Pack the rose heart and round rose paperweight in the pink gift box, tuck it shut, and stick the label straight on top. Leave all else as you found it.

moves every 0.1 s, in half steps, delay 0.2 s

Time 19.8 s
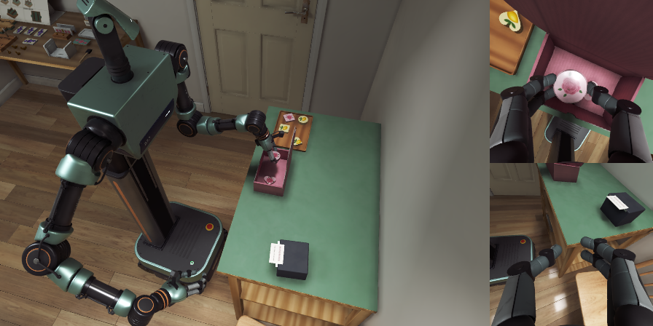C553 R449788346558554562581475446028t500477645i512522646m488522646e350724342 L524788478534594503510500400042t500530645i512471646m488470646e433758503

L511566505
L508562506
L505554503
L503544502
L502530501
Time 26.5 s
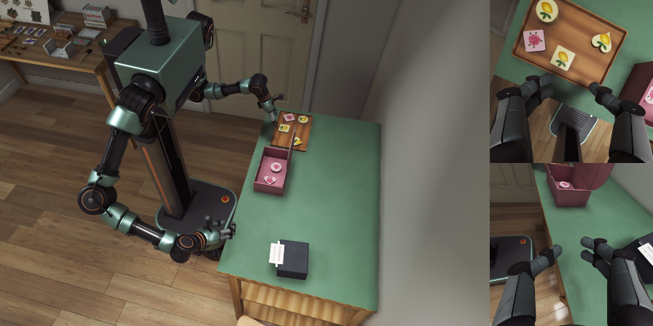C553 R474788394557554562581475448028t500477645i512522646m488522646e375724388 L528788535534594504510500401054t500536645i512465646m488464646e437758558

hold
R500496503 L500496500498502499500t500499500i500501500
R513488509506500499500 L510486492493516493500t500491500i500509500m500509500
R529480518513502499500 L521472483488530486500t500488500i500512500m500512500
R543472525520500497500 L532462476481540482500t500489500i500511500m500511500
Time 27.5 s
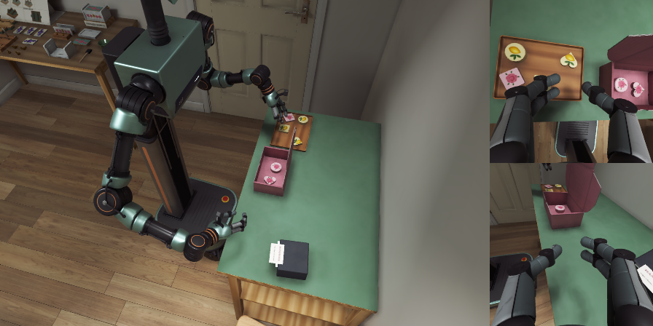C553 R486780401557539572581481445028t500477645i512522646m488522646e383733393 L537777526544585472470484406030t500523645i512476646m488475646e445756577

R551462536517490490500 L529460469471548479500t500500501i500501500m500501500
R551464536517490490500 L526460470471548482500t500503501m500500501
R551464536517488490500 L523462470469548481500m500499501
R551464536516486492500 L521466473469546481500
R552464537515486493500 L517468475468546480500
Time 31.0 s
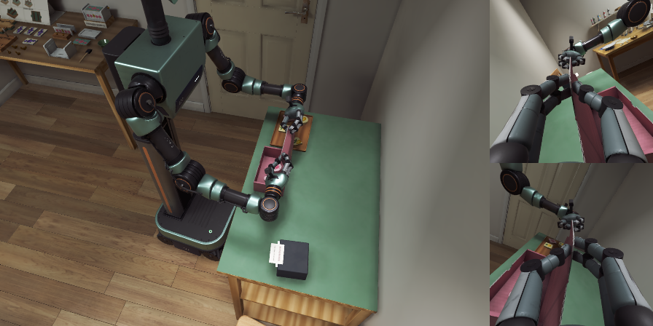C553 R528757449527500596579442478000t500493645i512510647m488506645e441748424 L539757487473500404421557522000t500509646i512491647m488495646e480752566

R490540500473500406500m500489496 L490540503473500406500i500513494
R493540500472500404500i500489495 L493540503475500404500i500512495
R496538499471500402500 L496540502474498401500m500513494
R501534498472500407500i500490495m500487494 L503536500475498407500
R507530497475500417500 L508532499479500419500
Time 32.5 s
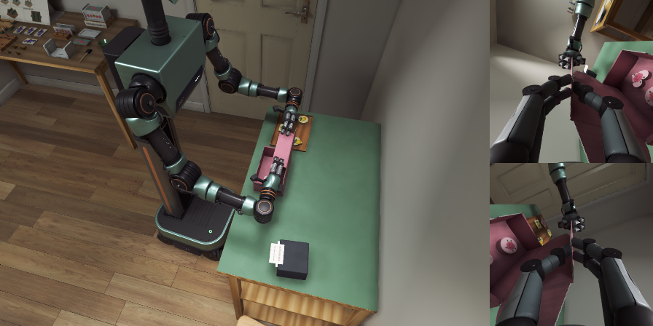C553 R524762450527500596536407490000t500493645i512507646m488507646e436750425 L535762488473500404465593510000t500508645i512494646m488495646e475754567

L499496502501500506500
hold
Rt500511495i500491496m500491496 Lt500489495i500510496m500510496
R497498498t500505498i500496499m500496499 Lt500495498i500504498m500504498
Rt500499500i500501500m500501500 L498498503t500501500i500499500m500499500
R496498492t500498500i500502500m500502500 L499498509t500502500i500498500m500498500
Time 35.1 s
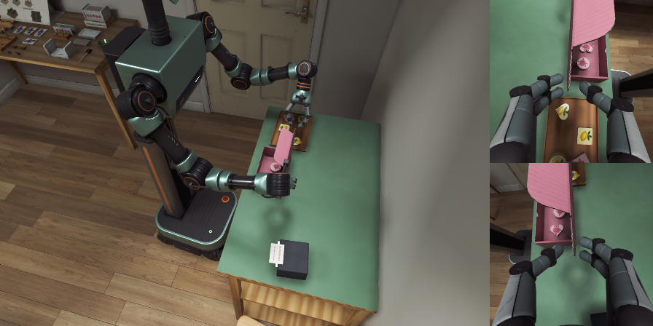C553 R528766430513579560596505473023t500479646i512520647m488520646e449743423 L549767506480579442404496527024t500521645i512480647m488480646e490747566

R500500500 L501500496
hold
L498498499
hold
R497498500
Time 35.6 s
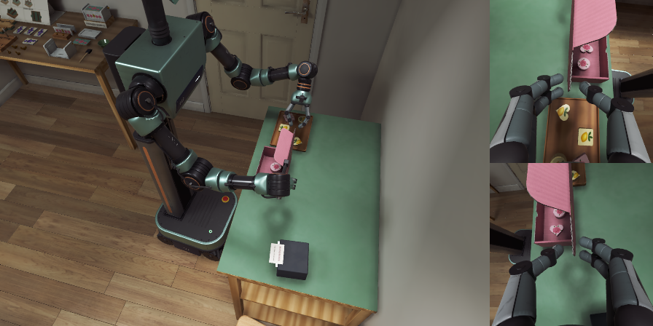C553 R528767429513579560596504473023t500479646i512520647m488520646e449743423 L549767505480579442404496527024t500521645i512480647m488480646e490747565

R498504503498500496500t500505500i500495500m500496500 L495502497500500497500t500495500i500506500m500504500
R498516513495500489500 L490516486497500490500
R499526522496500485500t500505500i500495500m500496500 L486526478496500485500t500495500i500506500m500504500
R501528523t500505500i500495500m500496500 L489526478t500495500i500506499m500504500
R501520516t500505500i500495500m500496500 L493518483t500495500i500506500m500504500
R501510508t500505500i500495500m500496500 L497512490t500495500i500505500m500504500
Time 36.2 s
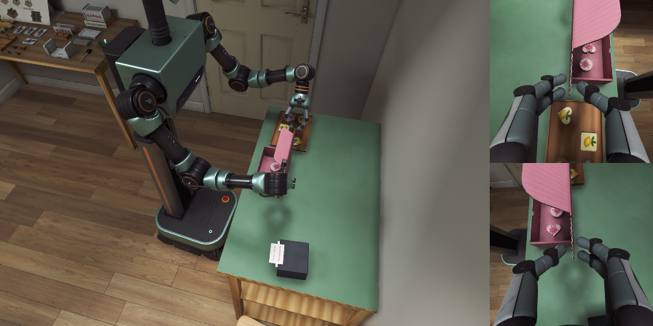C553 R528770432518579559596498473015t500484646i512515647m488516646e446746425 L548770503485579440404502527015t500516645i512485647m488484646e486749564

R500502503t500505500i500495500m500496500 Lt500495500i500505500m500504500
Rt500505500i500495500m500496500 Lt500495500i500506500m500504500
Rt500505500i500495500m500496500 Lt500495500m500504500
Rt500502500i500499500m500496500 Lt500500499i500501499m500505500
R493498503500510497500t500500499m500495500 L492498501498490499500t500501500i500500499m500505500
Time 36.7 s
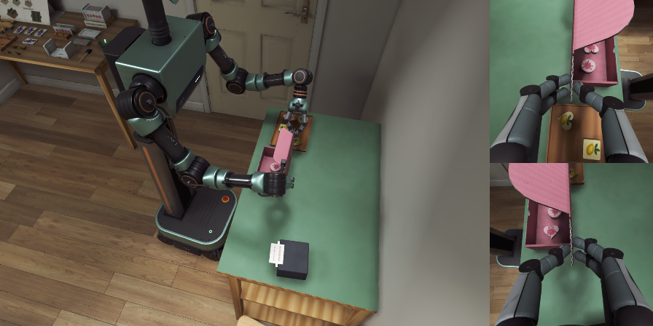C553 R529773434519579559596497473002t500491646i512509647m488511646e445747428 L547773500486579440404503527002t500509646i512492647m488489646e484751562

R480500508499536494500t500503498i500496498m500499499 L480500503496466495500t500499499i500503499m500499500
R465504515500562490500t500507497i500494497m500498498 L464502506494440491500t500494498i500505499m500500499
R452504523504578483500t500510496i500492497m500496497 L448504505489424488500t500490497i500507498m500503498
R452506530508582481500t500510496m500493497 L444504500485418487500t500490496i500507497m500507497
R458508532514582483500m500491497 L447506492479420492500i500507497m500509497
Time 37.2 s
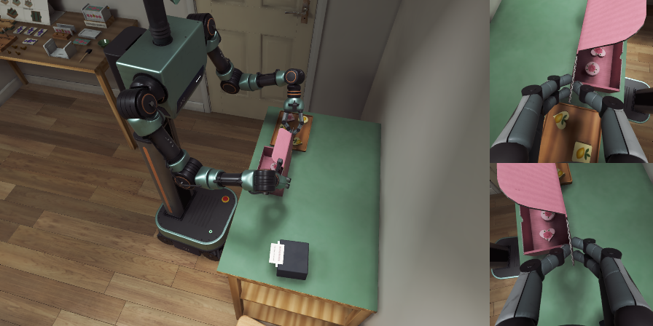C553 R526773435535578552587493452000t500492645i512507646m488509647e434753431 L545773501503578437400507504000t500509645i512494647m488491647e473754568

R467510533526574487500t500507497 L456510486472426502500t500493497i500508496m500509496
R474514533543562491500i500491496 L463512484459438517500i500510496
R481516533557550491500 L468514480447450524500
R487518535564540486500m500494498 L473516476439460521500
R489520534558534477500 L473518476440468509500m500506498
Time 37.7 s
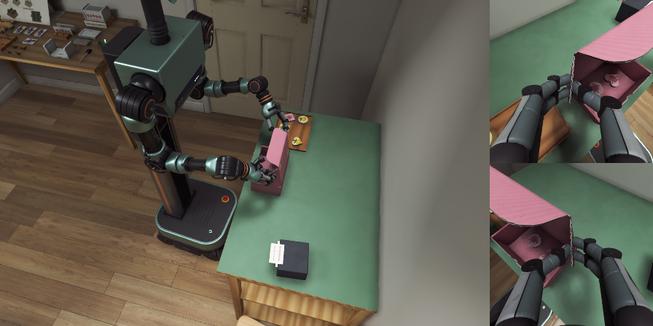C553 R517775442571565528538499407000t500494645i512508647m488508646e405758455 L533775500545565439420500440000t500507645i512493647m488492646e435757562

R483526527536526466500 L472524485452476488500
R479530522515518462500t500511495i500492497m500496499 L471528492467482474500t500490495i500510496m500504499
R479532517501510464500 L474530499482488470500
R481532509492502470500 L480530501493498468500
R484532506485496472500 L486530502500504468500
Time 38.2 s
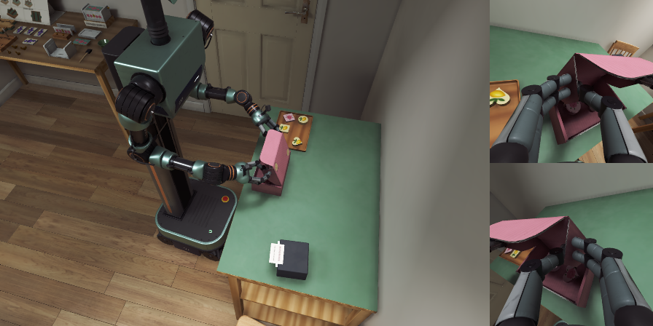C553 R513779449590535526516529406001t500491647i512509647m488509646e388754464 L526779496563534430437470429001t500510647i512492647m488491646e415751561

R486528502484494477500 L489526505501506471500
R492518501490496486500 L493516503
hold
L501502496
hold
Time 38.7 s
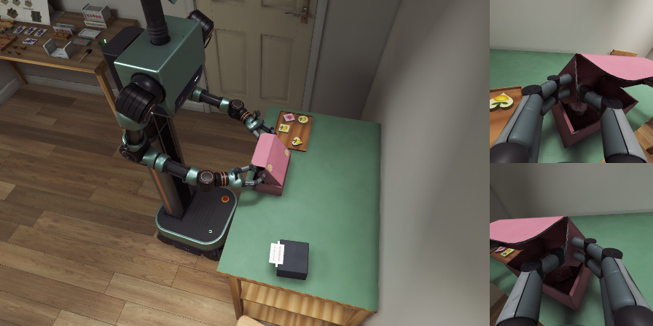C553 R509784449596517523521515403000t500492646i512508647m488509646e382753464 L522784498569517430432484429000t500509646i512493647m488491646e411749563

Rt500507497i500495499m500496499 L501502496501502498500t500491496i500509496
R502502501t500502500i500499500m500499500 Lt500492497i500508497m500505499
R501502498t500499500i500501500m500501500 L501500496500502500500t500493497m500504499
Rt500498500i500503500m500503500 Li500507497m500503499
R500502497t500497499i500504500m500504500
R497500498t500493499i500506500m500506500 Lt500493497
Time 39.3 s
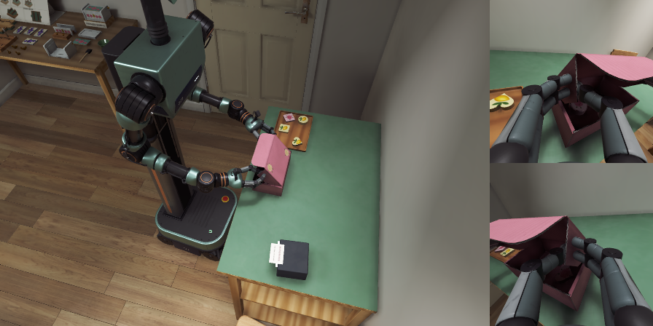C553 R509784449596516524521515403002t500490647i512509647m488510646e382753463 L522785498569517430432484429000t500509646i512493647m488491646e411749563

R485498497499498502500t500486499i500514499m500515500 Li500506498
R464496499498494503500t500480500i500520500m500523500 Lm500503500
R447494495495486507500t500482500i500518500m500518500 Lt500494497
R457486475490466515500i500511500m500509500 Lm500502500
R475478456484448523500t500495499
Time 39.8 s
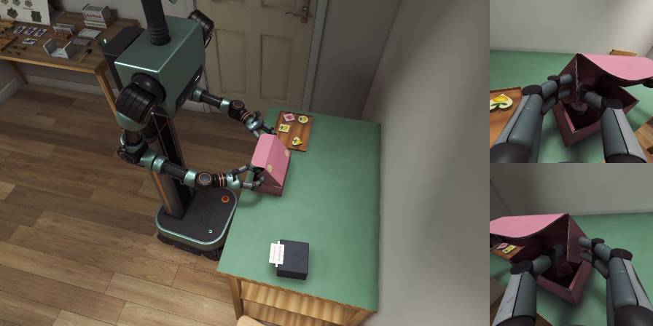C553 R505785449595518526523515404029t500477646i512522647m488524647e379752461 L523784497569517430431484429000t500509646i512493647m488491646e411749563

R491472450480440525500 Li500505498
R503468461480442528500
R523454482479442527500
R537446499479442527500
R546442511478440528500
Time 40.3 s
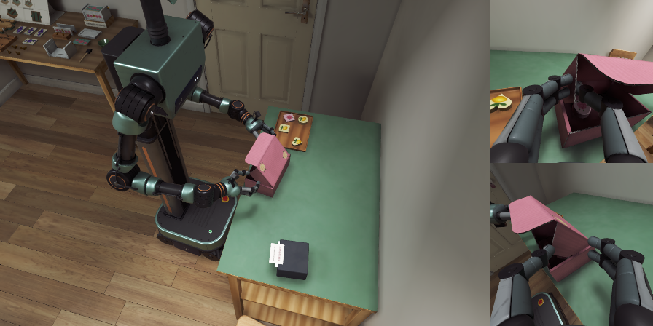C553 R499780440572539558559510420050t500466645i512533647m488533647e380752427 L522784497569517429431485429000t500509646i512494647m488491647e411749563

R547446523482442526500
R544458553487450518500
R537478580495460511500
R528492593499468504500
R519500587502476501500
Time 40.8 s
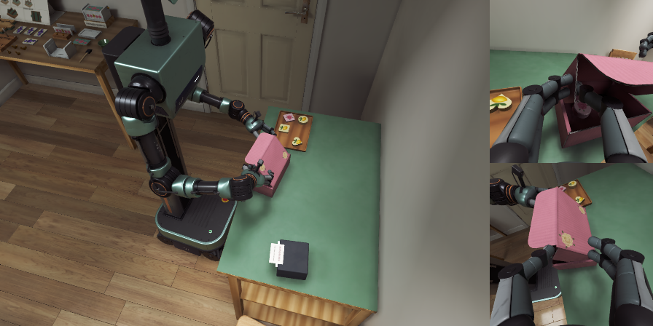C553 R509768445527561574588516455051t500466645i512533647m488533647e421755426 L523785497569517429431484429000t500509646i512494647m488491647e411749563

R507512566503484500500
R499516543501492498500
hold
R497502505
R498500499500500500500
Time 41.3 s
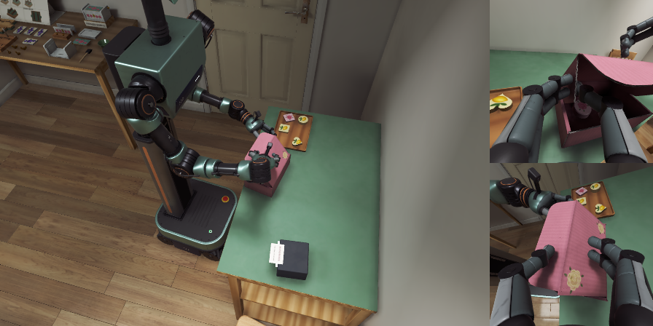C553 R513769464511561579594518473051t500466645i512533647m488533647e434754445 L523785497569517429431484429000t500509646i512494647m488491647e411749563

hold
R497498500
R492498501500504500500 Lt500496499i500503499
R473500508500518497500 L499500502t500499500i500501500m500501500
R460502511499530494500 L499500504t500501500i500499500m500499500
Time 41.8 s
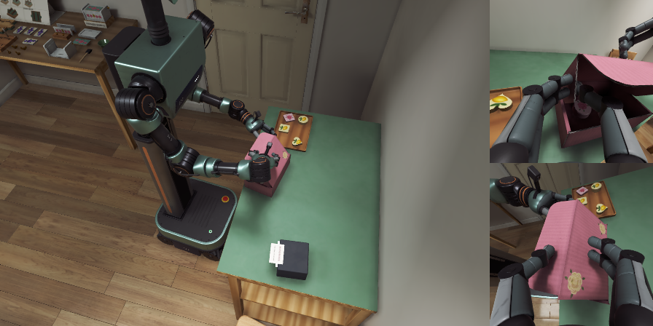C553 R513769464511561579595518473051t500466645i512533647m488533647e434754445 L523785497569517429431484429000t500509646i512494647m488491647e411749563

R462502512499528494500 L499498504t500502500i500497500m500497500
R474500509500518497500 L501498506t500503499i500496500m500496500
R488500504 L500498507t500505499i500493500m500494500
R497500500500502500500 L492500511t500511499i500488500m500490500
Rm500499500 L473498525503504507500t500511499m500493500
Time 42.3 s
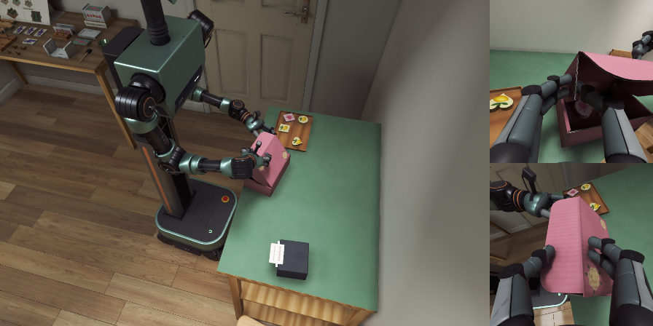C553 R506770466528561574588514455051t500466645i512533647m488534647e420757452 L523785498569517429431484429004t500512646i512492647m488489647e412749564

L462496537505508513500t500506500
L475492536509512521500t500501500
L496492529512514525500
L510494524512514528500
L513496524513516531500t500499500
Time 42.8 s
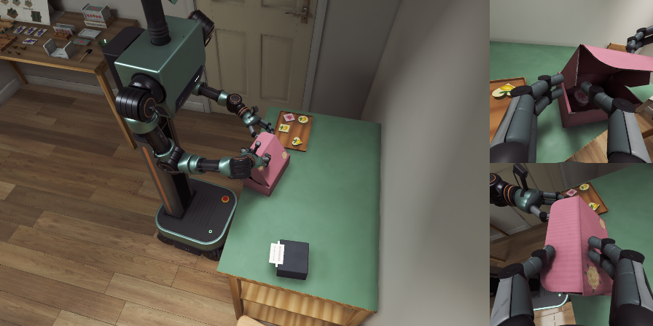C553 R506770466528561574588515454051t500465645i512533647m488533647e419758452 L517784504563526427429481432025t500523645i512481647m488480647e410746575

L518494523517522539500
L527496524523526548500
L545500512523526551500
L562506492523524551500
L573506473523524548500
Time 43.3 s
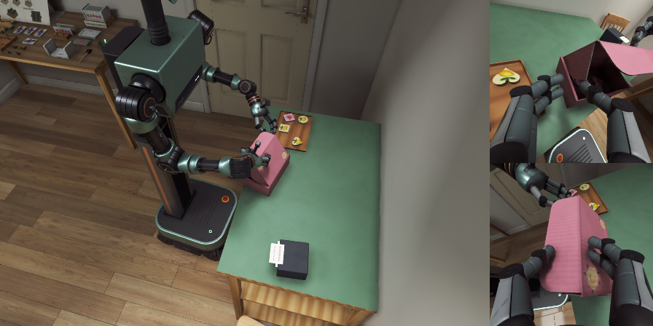C553 R506770466528561574588515454050t500465645i512533647m488533647e419758452 L521784510537553424426467442024t500521645i512480647m488480647e431747594

L574506464524524546500
L574508461522526545500
L569508453519524543500
L559514437516520536500
L544520421513514526500
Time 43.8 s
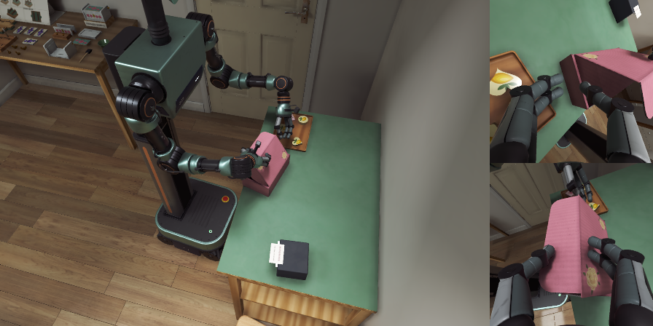C553 R506770466528561574588515454050t500465645i512533647m488533647e419758452 L539787505494574433432448448024t500521645i512480647m488480647e469754574

L525526405508508513500
L510530399
L491534398
L477534408
L461536416
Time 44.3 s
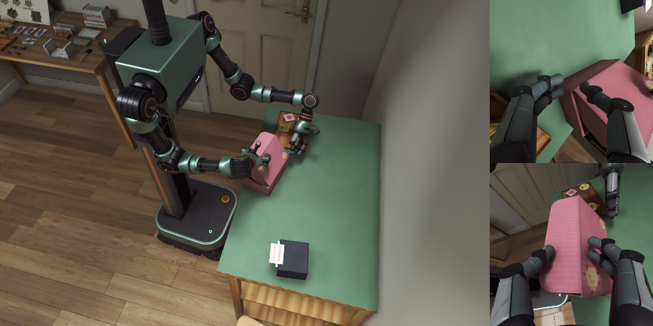C553 R506770466528561574588515454050t500465645i512533647m488533647e419758452 L549794484471576442438439451024t500521645i512480647m488480647e490746545

L452532432
L451524458
L459514478
L476506493
hold
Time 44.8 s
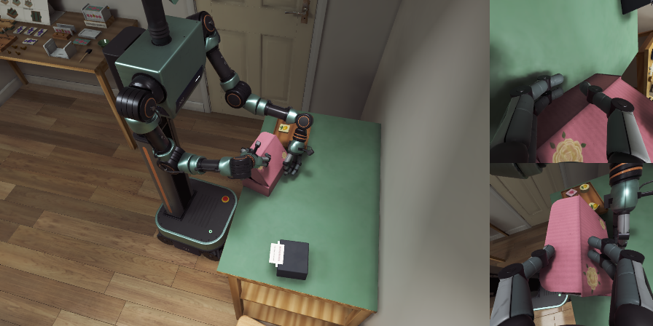C553 R506770466528561574588515454051t500465645i512533647m488533647e419758452 L539802465472577442438440450024t500521645i512480647m488480647e484746532

hold
hold
hold
R496498502
L498496503
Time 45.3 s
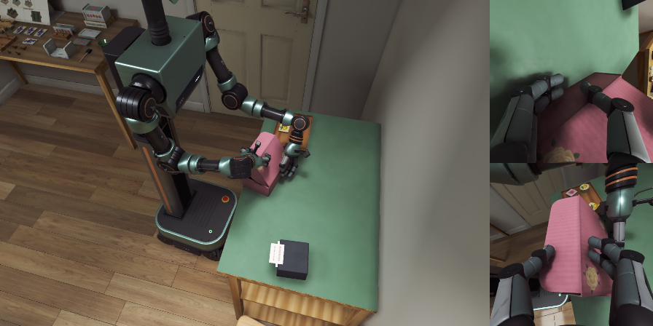C553 R506770466528561574588515454051t500465645i512533647m488533647e419758452 L537803464472577442438440450024t500521645i512480647m488480647e481747532

hold
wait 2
L498498499
R501498498 L501498496 B498501500
R504498491 L504498491 B496503500
R508498486 L506498487 B493505500
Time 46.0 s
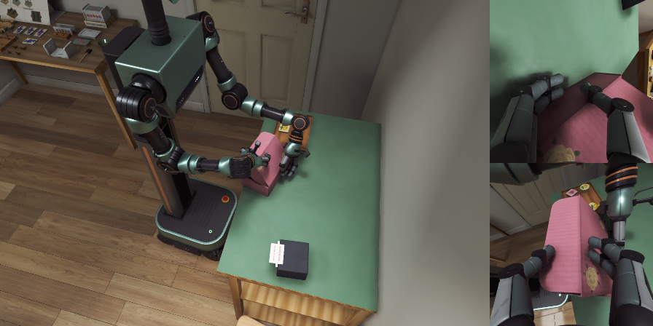C553 R506770466528561574588515454051t500465645i512533647m488533647e419758452 L537803464472577442438440450024t500521645i512480647m488480647e481747532

R509496484 L509496484 B491507500
R513498482 L514496480 B489508500
R513498478 L515498479 B489509500
R514498476 L515498479 B489509500
R514498476 L514498476 B488509500
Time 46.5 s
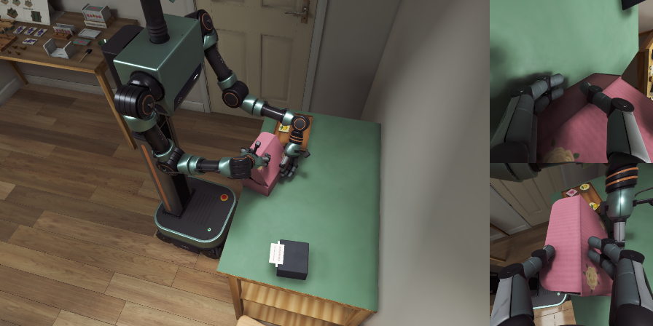C553 R506770466528561574588515455050t500465645i512533647m488533647e418758451 L537803464472576442438440450024t500521645i512480647m488480647e482745533

R515498479 L514498476 B489508500
R511498481 L511498481 B490507499
R509498484 L508496486 B492506499
R505500489 L505498489 B494504500
R503500495 B497502500
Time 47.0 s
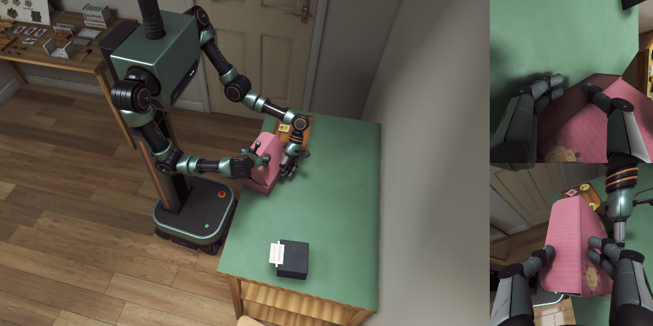C553 R506770466528561574588515454050t500465645i512533647m488533647e418757450 L537803464472576442438440450024t500521645i512480647m488480647e485739535

L501498498
hold
R498498499
hold
hold
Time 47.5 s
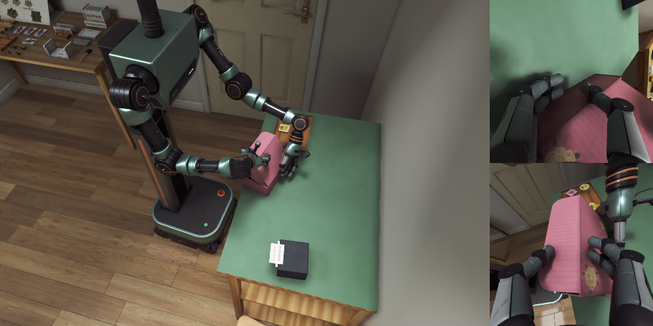C553 R506770466528561574588515454050t500465645i512533647m488533647e417756450 L537803463472577442438440450024t500521645i512480647m488480647e486737536

hold
R480510515486508475500 L490498500500504500500
R466522527473514452500 L486498500500510500500
R467524523471512448500 L480496501500512500500
R484518508476506458500 L484494501500508500500
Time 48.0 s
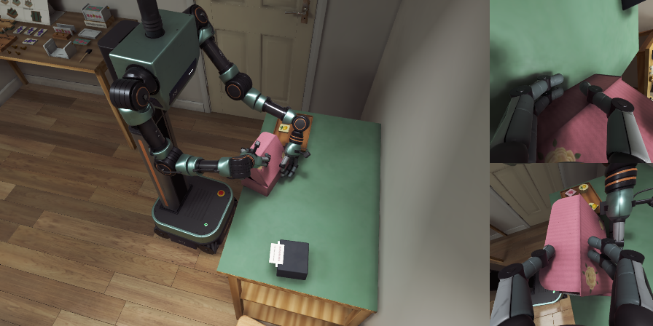C553 R505771466533561572588508452051t500465645i512533647m488533647e414757452 L537803463472577442437440451024t500521645i512480647m488480647e486737536

R501522498482502473500 L493498500500504500500
R511528495490500483500t500501501
R515528493498500496500
R513528492502500504500 L499498502
R509530494504500505500
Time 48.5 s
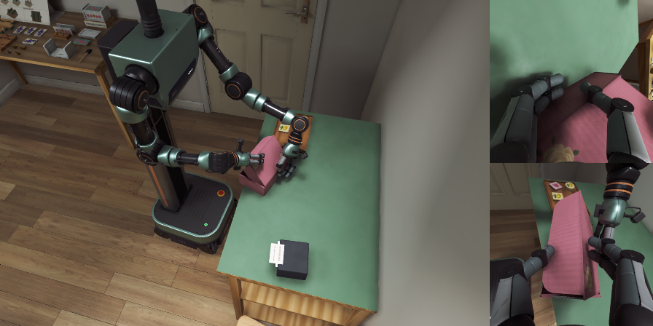C553 R503777468557559557581471450050t500466645i512533647m488533647e397758464 L534803463468576444434440455024t500521645i512480647m488480647e487736535

R504532498
R496532502498500496500
R491530506492500490500t500500499
R486530510490500486500t500501499
R483526510490500486500
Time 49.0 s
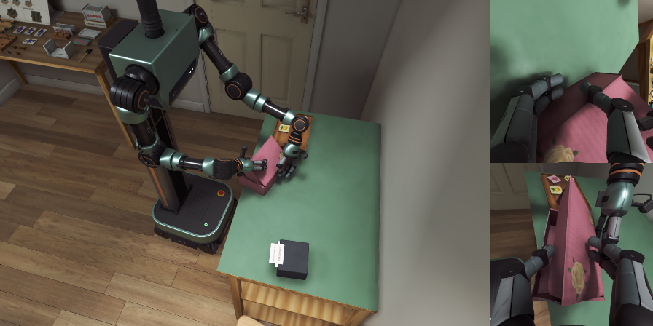C553 R505785467556559558582472450051t500466646i512533647m488534647e398759462 L534803463468577444434440455024t500521645i512480647m488480647e486736535

R487516508492500490500
Rt500503500i500498500
Rt500506499i500495499m500493499
Rt500508499i500494499m500491499
hold
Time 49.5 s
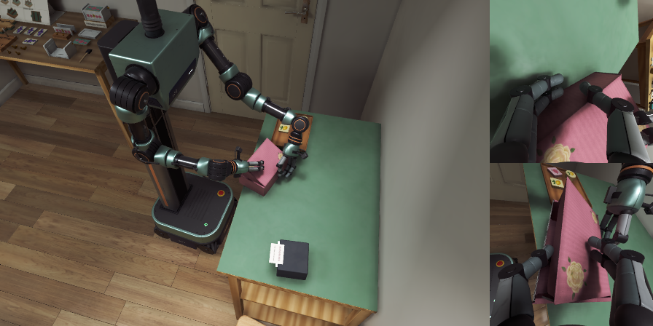C553 R502790469562557554578461452053t500465646i512533647m488537647e392758466 L534803463468576444434439455024t500521645i512480647m488480647e486736535

R496500502t500504499i500498500m500493499
Rt500501499i500501500m500495499
hold
Rt500499500i500502500
Ri500502501m500496500
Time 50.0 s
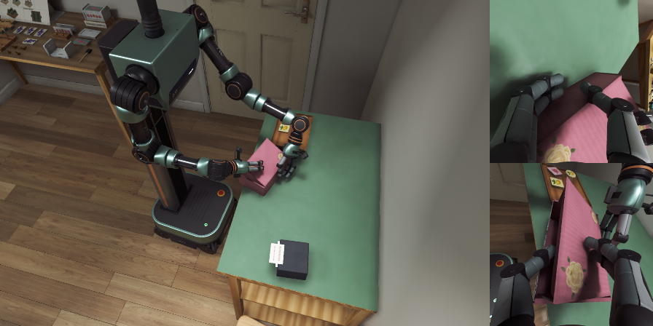C553 R502790469562557554578461452047t500468645i512527646m488536647e392758466 L534803463468576444434439455024t500521645i512480647m488480647e486736535

Ri500502501
hold
R499500502502502501500t500501500m500496500
R495500504504506505500m500498500
R490500508508512510500t500499500m500501500
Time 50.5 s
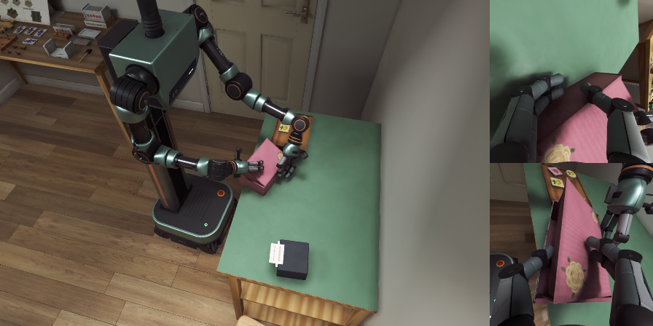C553 R502790469562557554579461452051t500466645i512530647m488537647e392758466 L534803463468576444434440455024t500521645i512480647m488480647e486736535

R486504510512512518500t500498500i500502500m500501500 L507486500500506500500
R486506510517506524500t500497500i500503500m500501500 L520472499500512500500
R488510506519502528500t500497500i500505500m500500499 L531454507
R492510504518500527500t500497500 L532444520500506500500
R492510504517500524500m500499500 L529436535
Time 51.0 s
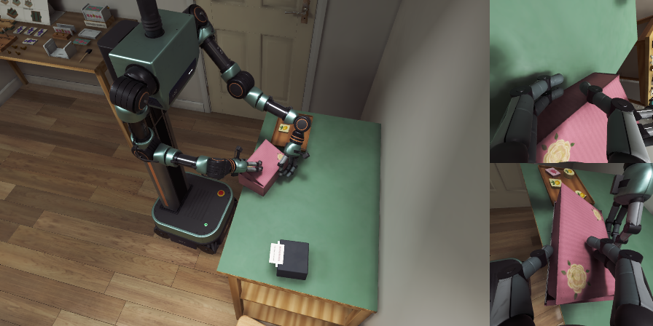C553 R500791470559559555579474444057t500463645i512532647m488543647e392758468 L536801463466576445433439458024t500521645i512480647m488480647e490732534

R495508504516500523500m500498500 L525434547
R496506502512500518500 L511448564
R500502500509500511500m500496500 L498458577
R502502501m500496500 L488468587
R507504500500500500500m500495501 L485470587
